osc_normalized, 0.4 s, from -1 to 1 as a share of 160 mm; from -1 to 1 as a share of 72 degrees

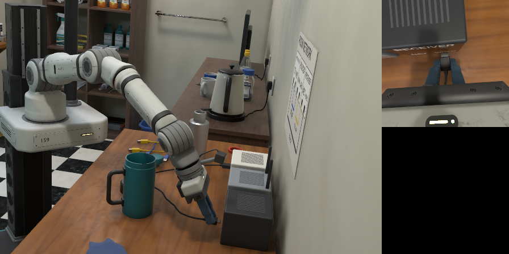R 876 132 56, 33 34 -88, 71 -70 0, 19. Base. Camera 1637 -554 627, -75 58 -31, 59 80 9

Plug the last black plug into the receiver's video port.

[0.042, 0.042, 0.001, 0.000, 0.000, 0.000, 1.00, 0.000, 0.000, 0.000]
